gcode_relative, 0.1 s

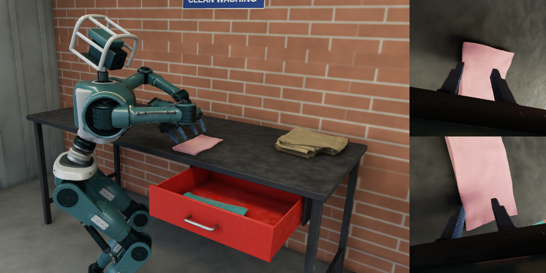R 370 91 849, 57 0 -82, 64 -62 45, 48. L 491 229 847, 46 -17 -87, 64 -62 46, 48. Base. Camera 172 -1599 1377, 18 94 -29, 98 -18 3

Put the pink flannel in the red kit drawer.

T1 G91 G1 X-1.0 Y1.2 Z4.6 A0.5 B0.4 C0.0 S56.2
T2 G91 G1 X-1.0 Y1.2 Z4.4 A0.5 B0.4 C0.1 S56.5
